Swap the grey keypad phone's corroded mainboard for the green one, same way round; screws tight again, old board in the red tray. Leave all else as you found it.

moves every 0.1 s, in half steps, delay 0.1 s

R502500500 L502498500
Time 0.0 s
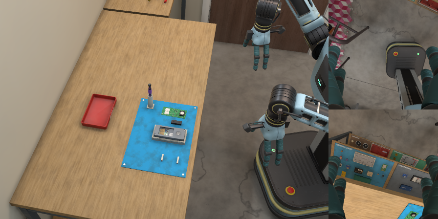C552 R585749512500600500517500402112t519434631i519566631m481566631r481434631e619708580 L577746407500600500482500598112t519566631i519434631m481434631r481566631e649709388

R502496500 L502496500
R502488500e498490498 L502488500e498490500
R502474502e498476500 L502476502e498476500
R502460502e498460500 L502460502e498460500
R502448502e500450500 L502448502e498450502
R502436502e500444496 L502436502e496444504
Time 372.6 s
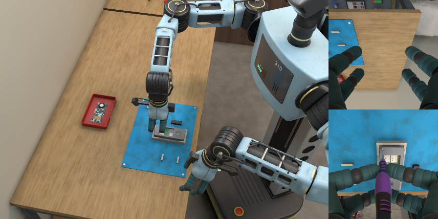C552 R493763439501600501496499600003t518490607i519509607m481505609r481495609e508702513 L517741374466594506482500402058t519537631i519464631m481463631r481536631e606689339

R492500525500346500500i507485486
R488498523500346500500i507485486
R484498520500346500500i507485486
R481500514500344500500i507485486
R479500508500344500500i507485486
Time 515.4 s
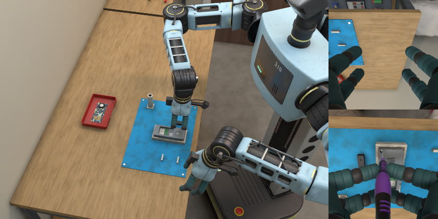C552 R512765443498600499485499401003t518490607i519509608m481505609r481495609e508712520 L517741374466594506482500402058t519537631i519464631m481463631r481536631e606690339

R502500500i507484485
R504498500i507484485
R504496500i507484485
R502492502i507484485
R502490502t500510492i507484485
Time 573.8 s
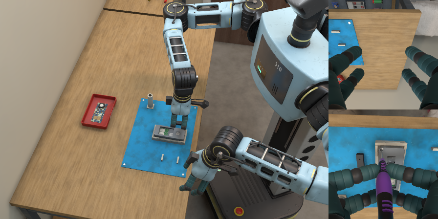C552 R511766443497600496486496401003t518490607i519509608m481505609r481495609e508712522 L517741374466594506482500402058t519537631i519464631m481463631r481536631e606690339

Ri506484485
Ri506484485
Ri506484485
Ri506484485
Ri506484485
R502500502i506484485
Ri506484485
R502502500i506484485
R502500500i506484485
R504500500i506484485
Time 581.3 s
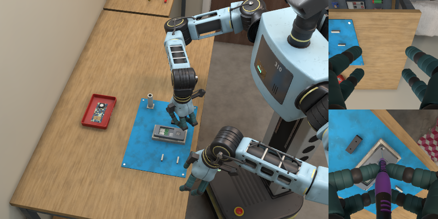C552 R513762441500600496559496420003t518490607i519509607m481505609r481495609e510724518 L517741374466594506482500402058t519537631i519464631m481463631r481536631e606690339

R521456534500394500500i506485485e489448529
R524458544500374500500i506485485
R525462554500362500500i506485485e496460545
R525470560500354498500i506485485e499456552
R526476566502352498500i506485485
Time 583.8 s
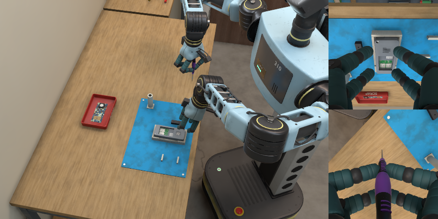C552 R520747492496600498434496425003t518490607i519509607m481505609r481495609e529708567 L516764442471596505482500402026t519521631i519479631m481479631r481521631e558684372

R496498520500424500500i506485486
R497498512500450500500i506485486
Ri506485486
R502498502i506485486
Ri506485486
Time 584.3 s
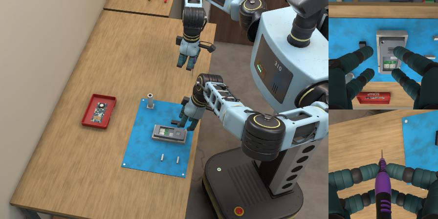C552 R519747495497600497465496406003t518490607i519509607m481505609r481495609e532708570 L516764442471596505482500402026t519521631i519479631m481479631r481521631e558684373

Ri506485486
Ri506485486
Ri506485486
Ri506485486
Ri506485486
R504500496i506485486 L504498498
Ri506485486
Ri506485486
Ri506485486 L502500498
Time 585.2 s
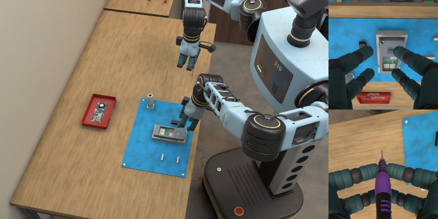C552 R520747495497600497465496406003t518490607i519509607m481505609r481495609e532708570 L516764442471596505482500402026t519521631i519479631m481479631r481521631e558684372

Ri506485486
Ri506485486
R502498498i506485486 Lt500499500i500501500m500501500r500499500
Ri506485486 L496508500499500494500t500496500i500505500m500505500r500495500
Ri506485486 L488522501497500484500
Ri506485486 L482534504496500476500t500496500i500505500m500505500r500495500
Ri506485486 L480538504496500474500t500497500i500505499m500505499r500495499
Ri506485486 L484534503496500478500t500489496i500517493m500517493r500483493
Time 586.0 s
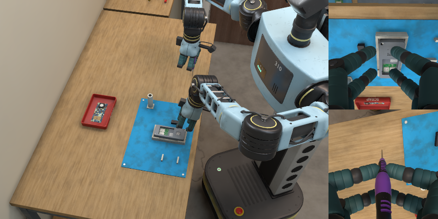C552 R519747494497600497465496406003t518490607i519509607m481505609r481495609e532708570 L514768442479598504482500402016t519517631i519484631m481484631r481516631e555688376

Ri506485486 L490530503496500482500t500495499i500507498m500508498r500492498
Ri506485486 L496522500497500488500t500490496i500515493m500515493r500485493e488516519
Ri506485486e500494500 Lt500505502i500492503m500492503r500508503e493506513
Ri506485486 Li500491504
Ri506485486 L502500500
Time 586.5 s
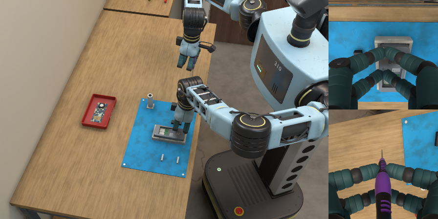C552 R519747494497600497465496406003t518490607i519509607m481505609r481495609e532707570 L512773443490599502482500402002t519511629i519493628m481491629r481508629e553691379

Ri506485486 L502500500500500500500
Ri506485486
Ri506485486
Ri506485486 Lt500496500i500505500m500504500r500496500
Ri506485486
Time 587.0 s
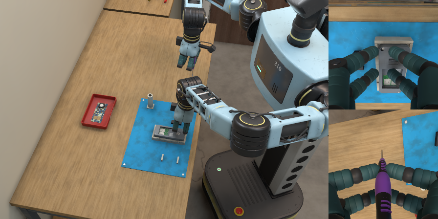C552 R519747494497600497465496406003t518490607i519509607m481505609r481495609e532707570 L512774443490600502482500402011t519514631i519487631m481486631r481514631e552691379

Ri506485486 L502498500t500496500i500505500m500504500r500496500
Ri506485486 Lt500496500i500505500m500504500r500496500
Ri506485486 Lt500496500i500505500m500504500r500496500
Ri506485486 Lt500496500m500504500r500496500
Ri506485486 Lt500496500i500503500m500504500r500496500
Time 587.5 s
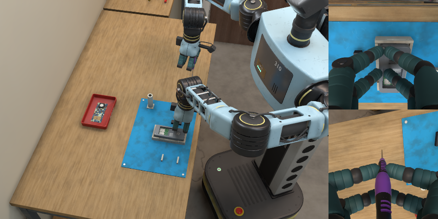C552 R519747494497600497465496406003t518490607i519509607m481505609r481495609e532707570 L512773443490600502482500402000t519507631i519493632m481492631r481507631e552691379

Ri506485486 L502502498t500497499i500506498m500504499r500496499
Ri506485486 L502504498t500496499i500508497m500505498r500494498
Ri506485486 L502506498t500496498m500505498
Ri506485486 L502506500i500507497
Ri506485486 L502506500m500505498
Ri506485486 L502506500t500494497i500511495m500509496r500491496
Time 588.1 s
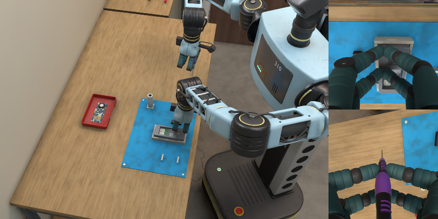C552 R520747494497600497465496406003t518490607i519509607m481505609r481495609e532707570 L512774443490600502482500402000t519507631i519495631m481493631r481506631e552692380

Ri506485486 L502508500t500493497i500512494m500510495r500490495
Ri506485486 Lt500492497i500513494m500511495r500489495
Ri507485486 L502508498t500491496i500514493m500512494r500488494
Ri507485486 Li500515492m500513493r500487493
Ri507485486 Lt500490496i500516492m500515493r500486493
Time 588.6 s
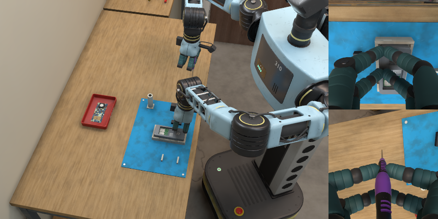C552 R520747494497600497465496406003t518490607i519509607m481505609r481495609e532707570 L512774443490600502482500402000t519506630i519495631m481494631r481505631e552692380

Ri507485486 L502508498t500489495i500517491m500516492r500485492
Ri507485486 Li500519490m500517491r500484491
Ri507485486 Lt500488494i500520489m500518490r500482490
Ri507485486 Lt500487494i500521489m500519490r500481490
Ri507485486 L502510498i500522488m500520489r500480489
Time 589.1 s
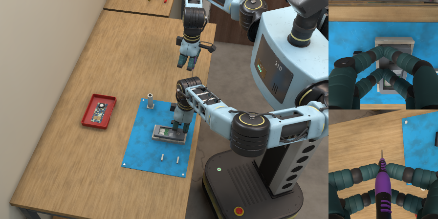C552 R520747494497600497465496406003t518490607i519509607m481505609r481495609e532707570 L512774443490600502482500402000t519506630i519495631m481494630r481505631e552692380

Ri507485486 L502512498t500486493i500523487m500521488r500479488
Ri507485486 L502514498t500485493i500524486m500522487r500478487
Ri507485486 L502516498t500484492i500525485m500523486r500477486
Ri507485486 L502518498t500483491i500526484m500524485r500476485
Ri507485486 L502520498i500527483m500525484r500475484
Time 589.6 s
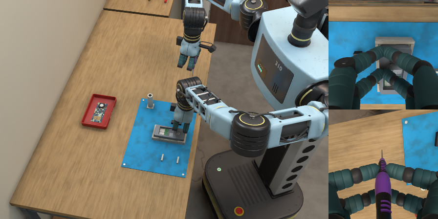C552 R520747494497600497465496406003t518490607i519509607m481505609r481495609e532707570 L512774443490600502482500402000t519506630i519496631m481495630r481505630e552692380

Ri507485486 Lt500482490i500528482m500526483r500474483
Ri507485486 Li500529481m500527482r500473482
Ri507485486 Lt500481489i500530480m500528481r500472481
Ri507485486 Lt500480489i500530479m500529480r500471480
Ri507485486 Lt500479488i500531478m500530479r500470479
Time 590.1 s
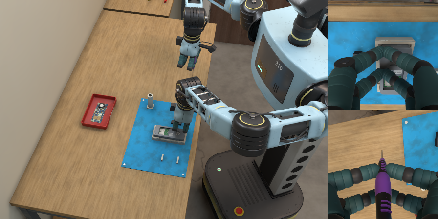C552 R520747494497600497465496406003t518490607i519509607m481505609r481495609e532707570 L512774443491600502482500402000t519506630i519496630m481495630r481505630e552692380

Ri507485486 Li500532477m500531478r500469478
Rt500510492i507485486 Lt500478487i500533476m500532477r500469477
Ri507485486 Li500534475m500533476r500468476
Ri507485486 Lt500477486i500535474m500533475r500467475
Ri507485486 Li500535473m500534474r500466474
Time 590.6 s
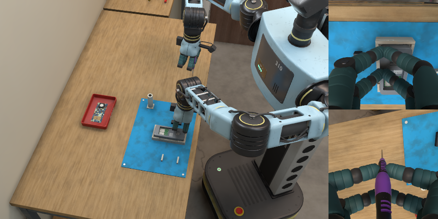C552 R520747495497600497465496406003t518490607i519509607m481505609r481495609e532707570 L512774443491600502482500402000t519505630i519496630m481495630r481505630e552692380

Ri507485486
Ri507485486
Ri507485486
Ri507485486
Ri507485486
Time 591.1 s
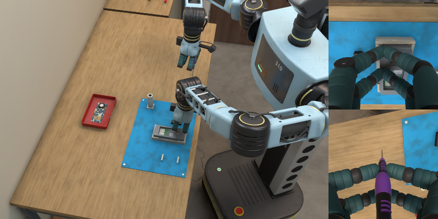C552 R520747495497600497465496406003t518490607i519509607m481505609r481495609e532707570 L512774443491600502482500402000t519505630i519496630m481495630r481504630e552692380

Ri507485486
Ri507485486
Ri507485486
Ri507485486
Ri507485486
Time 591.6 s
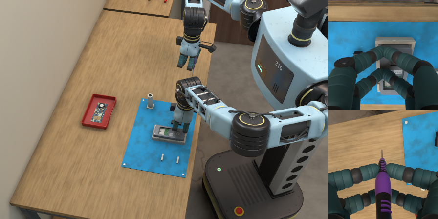C552 R520747495497600497465496406003t518490607i519509607m481505609r481495609e532707570 L512774443491600502482500402000t519505630i519496630m481495630r481504630e552692380

Ri507485486
Ri507485486
Ri507485486
Ri507485486
Ri507485486
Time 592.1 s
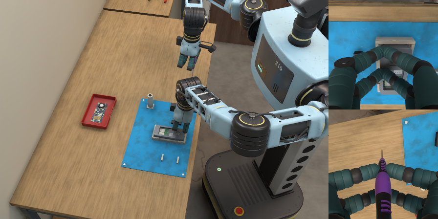C552 R520747495497600497465496406003t518490607i519509607m481505609r481495609e532707570 L512774443491600502482500402000t519505630i519496630m481495630r481504630e552692380

Ri507485486
Ri507485486 L504516496
Ri507485486 L504512496
Ri507485486 L504508496
Ri507485486 L504506496
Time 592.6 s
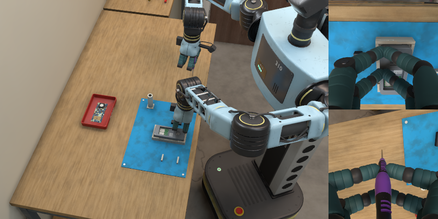C552 R520747495497600497465496406003t518490607i519509607m481505609r481495609e532707570 L512774443491600502482500402000t519505630i519496630m481495630r481504630e552692380

Ri507485486 L502502496
Ri507485486 L502500496
Ri507485486 L502498496
Ri507485486 L502496498
Ri507485486 L502494498
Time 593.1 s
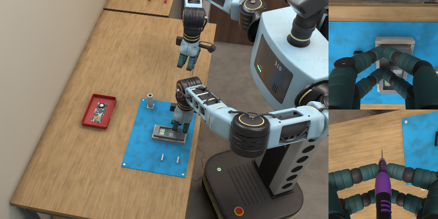C552 R519747494497600497465496406003t518490607i519509607m481505609r481495609e532707570 L512774443490600502482500402000t519505630i519496631m481495630r481504630e552692379

Ri507485486 L502494498
Ri507485486
Ri507485486
Ri507485486
Ri507485486 Lt500479486i500534474m500532476r500468475
Ri507485486 Lt500485491i500526483m500524484r500476484
